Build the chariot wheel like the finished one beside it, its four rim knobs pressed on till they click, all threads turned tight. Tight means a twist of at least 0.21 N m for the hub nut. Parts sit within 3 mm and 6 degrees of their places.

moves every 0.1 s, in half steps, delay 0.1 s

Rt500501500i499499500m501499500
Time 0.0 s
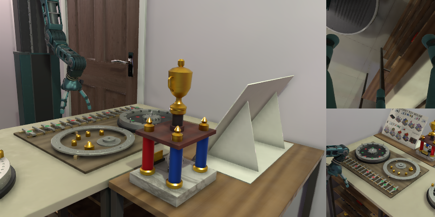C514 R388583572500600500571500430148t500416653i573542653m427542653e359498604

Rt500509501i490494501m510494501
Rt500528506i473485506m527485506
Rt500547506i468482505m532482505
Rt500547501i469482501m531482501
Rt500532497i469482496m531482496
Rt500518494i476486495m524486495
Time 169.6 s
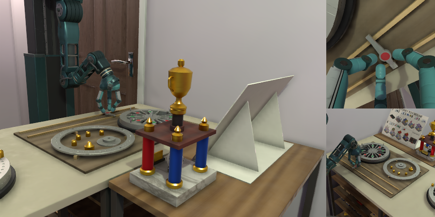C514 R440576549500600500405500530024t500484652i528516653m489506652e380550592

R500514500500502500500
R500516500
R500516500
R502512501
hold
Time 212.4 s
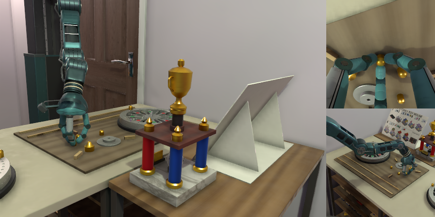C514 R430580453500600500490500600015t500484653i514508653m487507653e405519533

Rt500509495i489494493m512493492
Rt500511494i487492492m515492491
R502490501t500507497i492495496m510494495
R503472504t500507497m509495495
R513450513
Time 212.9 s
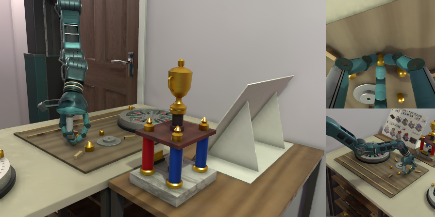C514 R430578453500600500490500600013t500485652i513508652m488507652e405519533

R529438528
R545436548i491495495m510494495
R562446567t500509496i490494495m511493494
R574462580t500510495i488493493m512493493
R580478585m513492492
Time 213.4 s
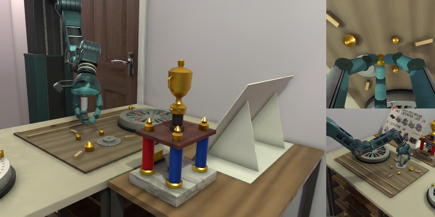C514 R439565463500600500490500600013t500485652i513508652m488507652e408522538

R580490585
R582498586t500508496i490494495m511493494
R578500582t500507496i492495495m509494495
R571502576i492495496
R562502567i492495496
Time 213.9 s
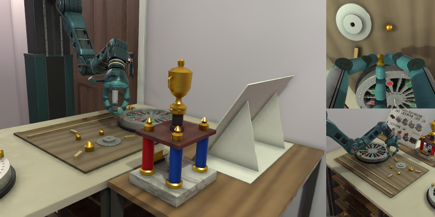C514 R461562487500600500490500600013t500485652i513507652m488507652e417526550

R553506556t500507497i492495496m509495495
R537514541
R521522524
R508520511
R504510502
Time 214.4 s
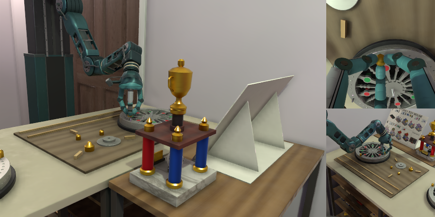C514 R471565498500600500490500600013t500485652i513508652m488507652e422527556

hold
R500500500
hold
Rt500515492i482489489m518489488
R500502500t500526484i470482476m531482475
R501506498t500532478i464478466m537478465
R501510498i464478466m537478465
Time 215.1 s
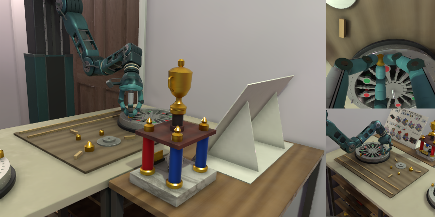C514 R472566498500600500490500600010t500486651i512507651m489506652e422527557

R500512500
R500516500t500531478i465479467
R500522500t500533476i463478464m538477462
R500524500t500531478i465479467m536478466
R498526499t500532476i463478463m538477462
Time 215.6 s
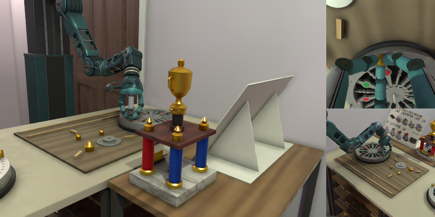C514 R472569498500600500490500600010t500487651i512507651m489506651e422528557

R498534499t500536472i459476457m541475455
R498536499t500539468i457475450m545474446
R498534499t500540466i455474446m545474443
R498528499
R498518499i455474447m545474444
